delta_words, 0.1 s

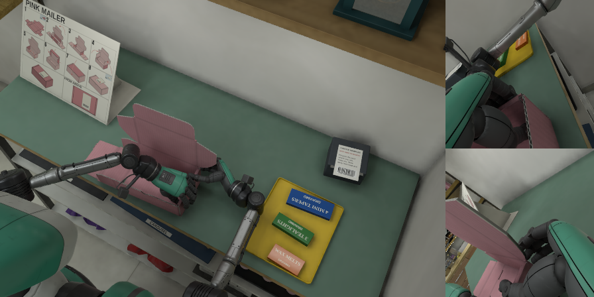R -79 1135 655, -100 5 8, 8 8 99, 41, tips 21 18 125, 21 75 125, 4 75 125, -13 75 122, -28 76 109. L -110 1169 554, 25 96 -9, -90 26 34, 10, tips 15 -33 124, 21 -58 125, 4 -59 125, -12 -63 122, -28 -65 110. Base. Camera 1208, 1 84 54, 100 -1 0

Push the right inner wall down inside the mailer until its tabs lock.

R down 9 near 1 tipaway 0 close 3t476503497i500500500m500500500r500500500l500500500 L down 1 away 1 tipaway 0 open 7t500504500i500495500m500495500r500495500l500496500 B500500500
